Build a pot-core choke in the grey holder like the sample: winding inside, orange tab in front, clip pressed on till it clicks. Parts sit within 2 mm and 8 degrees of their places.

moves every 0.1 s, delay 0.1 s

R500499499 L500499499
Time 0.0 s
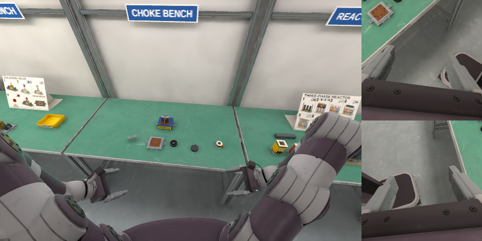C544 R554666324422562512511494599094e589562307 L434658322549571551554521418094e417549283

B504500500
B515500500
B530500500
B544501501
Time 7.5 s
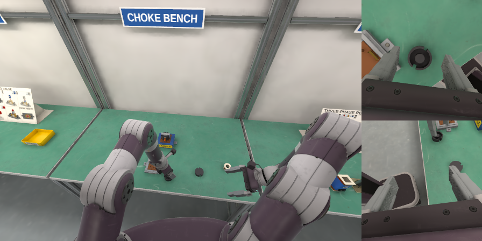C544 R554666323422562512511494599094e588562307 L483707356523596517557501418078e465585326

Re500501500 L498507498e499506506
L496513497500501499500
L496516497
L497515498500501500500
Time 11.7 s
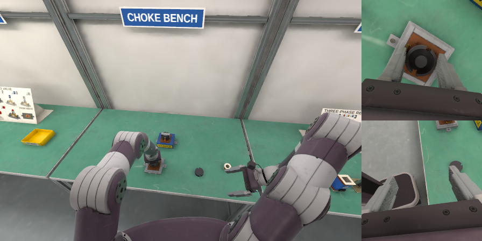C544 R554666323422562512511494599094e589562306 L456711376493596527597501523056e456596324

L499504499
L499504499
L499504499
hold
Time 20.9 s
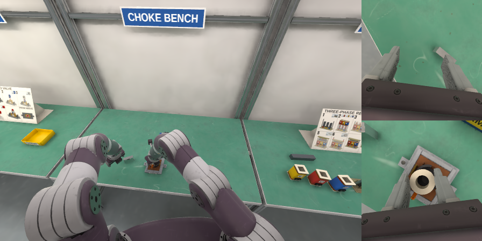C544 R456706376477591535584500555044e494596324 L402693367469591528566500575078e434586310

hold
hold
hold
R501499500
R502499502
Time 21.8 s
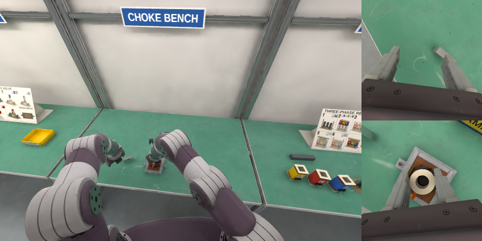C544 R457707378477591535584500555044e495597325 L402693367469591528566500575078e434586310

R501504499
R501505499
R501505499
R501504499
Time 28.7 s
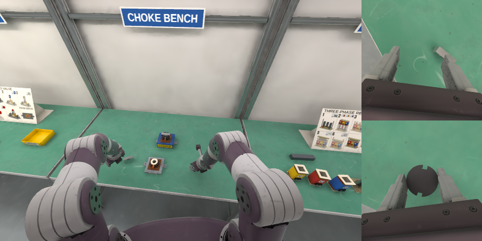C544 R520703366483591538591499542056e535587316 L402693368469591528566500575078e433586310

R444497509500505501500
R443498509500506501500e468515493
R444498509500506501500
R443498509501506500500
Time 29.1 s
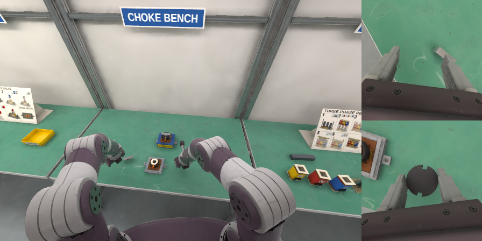C544 R497701370486591538594500535056e522591312 L402693368469591528566500575078e433585310

R443498510501505501500
R444499509501505501500
R447500509500504501500
R452501508500503501500
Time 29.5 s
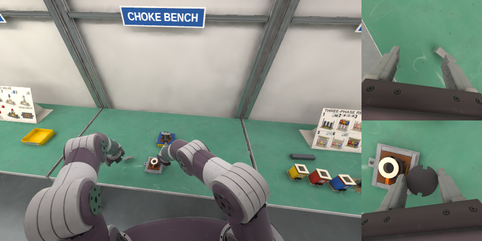C544 R474701375489591540596500527056e508597313 L402692367469591528566500575078e434585310

R466506505501502501500
R479509503
R490506501
R497501501500500501500
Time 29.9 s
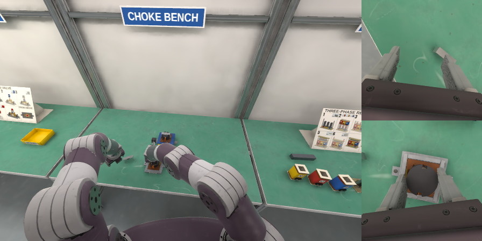C544 R459704377491591540597500523056e499605314 L402692367469591528566500575078e434585310

R501499500
hold
hold
hold
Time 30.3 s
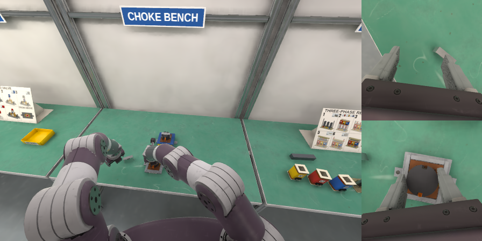C544 R458704378490591540597500523056e499607314 L402692367469591528566500575078e434585310

R501499499
R501501499
R501503499
R501504500
R501504500
R502504499
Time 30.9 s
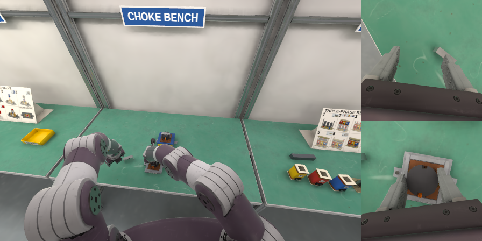C544 R457706378490591540597500523056e498608314 L402692367469591528566500575078e434585310

R502504498
R501504499
R501503499
hold
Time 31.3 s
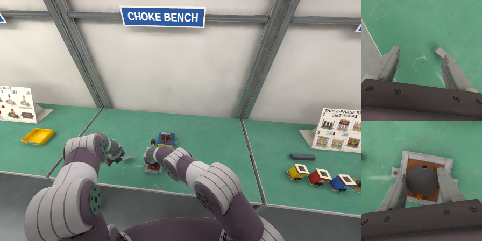C544 R458708378490591540597500523056e498610315 L402692367469591528566500575078e434585310

hold
R501500499500500500512
hold
hold
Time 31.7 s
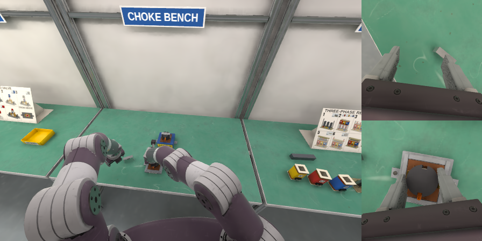C544 R458708378490591541597500523057e498610315 L402692367469591528566500575078e434585310

hold
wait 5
R501499498
hold
hold
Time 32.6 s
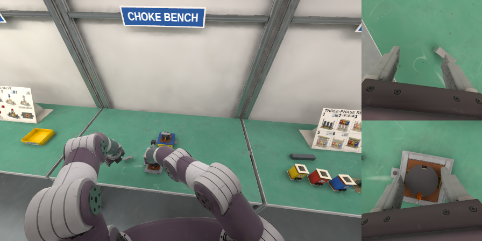C544 R458709378490591540597500523068e498610314 L402692367469591528566500575078e434585310

hold
R501490499 L508505511500508500503
R502480499 L515511523500518500504
R503472499500502500500 L520514530500525501500
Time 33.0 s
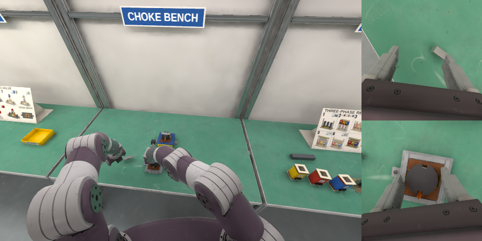C544 R458706378490591541597500523068e498609314 L404694371471591530572500570082e434585311

R508469499500503500500 L521514530500527501500
R519467498500505500500 L518513525501524500500
R532469497500507500500 L514511518501517500500
R543478496499508500500 L508506509501509500500
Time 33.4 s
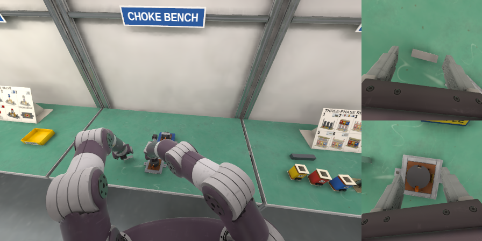C544 R463694377492591541598501518068e501598312 L411700382482591538591500542082e433589320

R549487497499509499500 L504501503
R551495496500509499500
R550499496500509499500
R547501496500508499500
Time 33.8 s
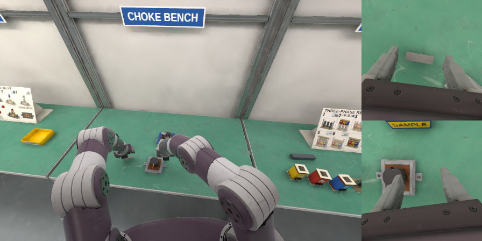C544 R482689376497591542600501506068e511588310 L412701384484591539593500537082e432591323

R541502497500506500500
R532505498500504500500
R524507498499503499500
R513504498
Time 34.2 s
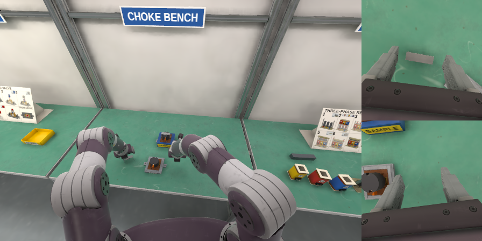C544 R497691375500591542600501498068e518586309 L412701384484591539593500537082e432591323

R505500499500501500500
R501499499 L501499499
R500499499
hold
hold
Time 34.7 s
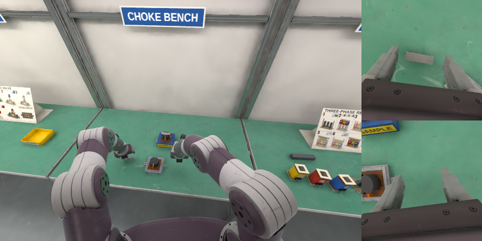C544 R499692375501591541600501497068e520587310 L412701384484591539593500537082e432591323

hold
L502499499
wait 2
L501498499
hold
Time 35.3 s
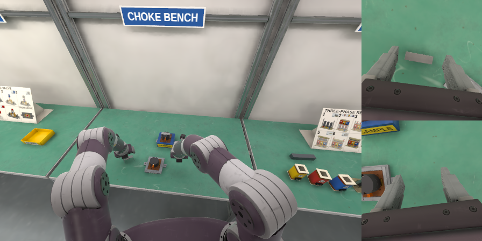C544 R499692375501591541600501497068e520587310 L412701384484591539593500537082e432591323

L500504500500501500500
L498513502500502500500
L497519503
L498520502
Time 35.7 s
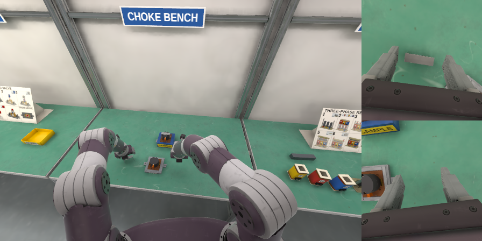C544 R499692375501591541600501497068e520587310 L412705384485591539593500536082e431593324

L499517499
L500514498
L501509499
hold
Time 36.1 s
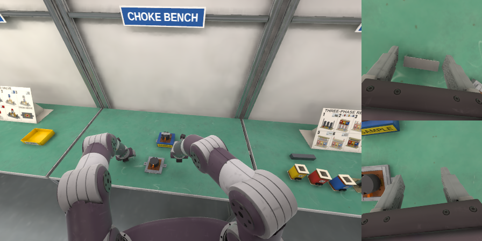C544 R499692375501591541600501497068e520587310 L411712385485591539593500536082e431600325

L501500499
hold
hold
L500498500500500500470
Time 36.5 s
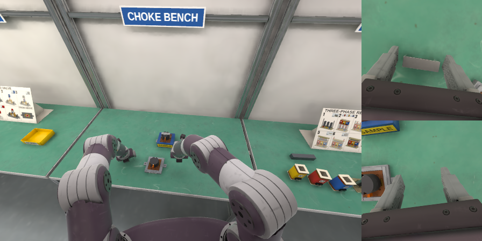C544 R499692375501591541600501497068e520587310 L411713385485591539593500536082e431602325

hold
hold
hold
hold
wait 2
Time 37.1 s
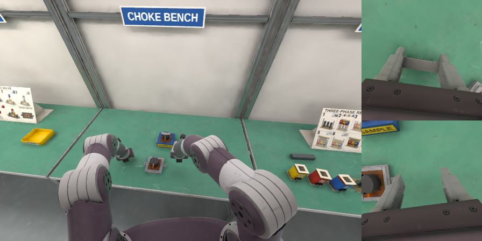C544 R499692375501591541600501497068e520587310 L411713385485591539593500536061e430602325

hold
L501500498
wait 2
L501494498
L502486498
L504475499501503500500
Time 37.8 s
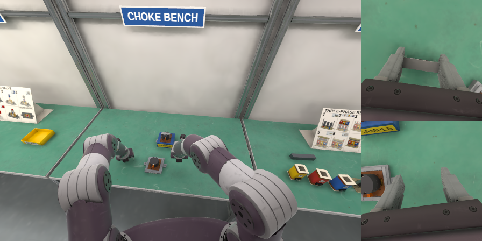C544 R499692375501591541600501497068e520587310 L411712384485591539593500536061e430601325

L510468498500506500500
L523466495500510500500
L537468493500513500500
L549479491500515500500
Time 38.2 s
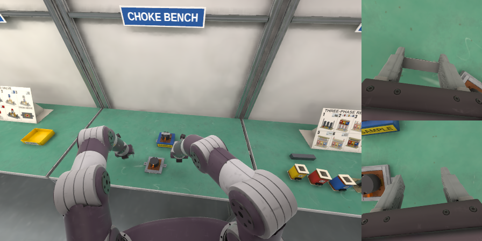C544 R499692375501591541600501497068e520587310 L415701384488591541596500528061e432589324

L556489489500516500500
L558497488500516500500
L557500489500515500500
L553502490500514499500
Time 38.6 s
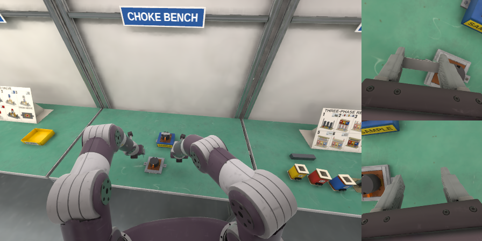C544 R499692375501591541600501497068e520587310 L436695381496590543600501507061e442583319

L547502490500512499500
L536505492500508499500
L524507495500505500500
L513505497
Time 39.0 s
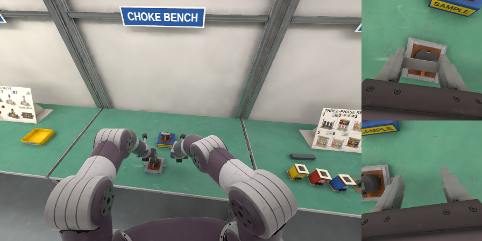C544 R499692375501591541600501497068e519587310 L454696377503590542600500491061e451584316

hold
hold
hold
hold
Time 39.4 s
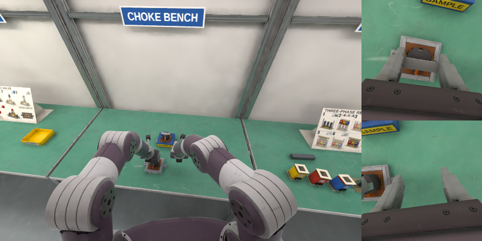C544 R499692375501591541600501497068e520587310 L457698377504590542599500489061e453586316

L500500499
L500501500
L501503500500501500500
L501504500
L500505499
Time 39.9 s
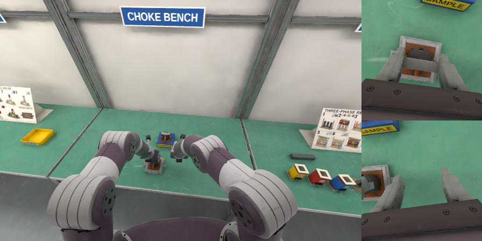C544 R499692375501591541600501497068e520587310 L457699377505591542599500488061e453587316

L500504499
L500504499
L501504499
L501504499
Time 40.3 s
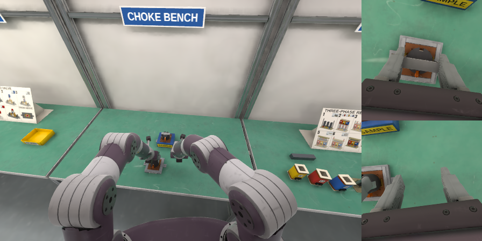C544 R499692375501591541600501497068e520587310 L457701377505591542599500488061e453589316

L500504499
L500504499
L500504499
L501505499
